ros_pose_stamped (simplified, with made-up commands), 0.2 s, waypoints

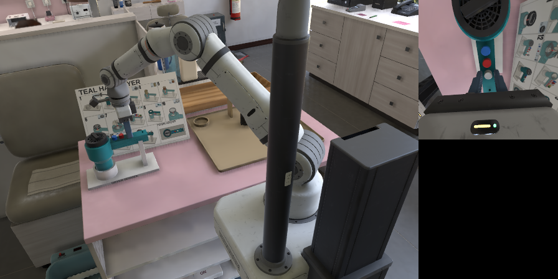R 570 366 166, -1 -1 -100, 100 -2 -1, 26. Base. Camera -456 427 771, 78 -28 -56, -38 -92 -6
pose: {position: {x: 0.5700, y: 0.3662, z: 0.1660}, orientation: {x: 0.714, y: 0.700, z: -0.007, w: 0.002}}
gripper: {position: 0.0258}
base: {forward: 0.0000, left: 0.0000, turn_left: 0.000}

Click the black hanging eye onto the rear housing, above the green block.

pose: {position: {x: 0.5707, y: 0.3645, z: 0.1804}, orientation: {x: 0.714, y: 0.700, z: -0.006, w: 0.002}}
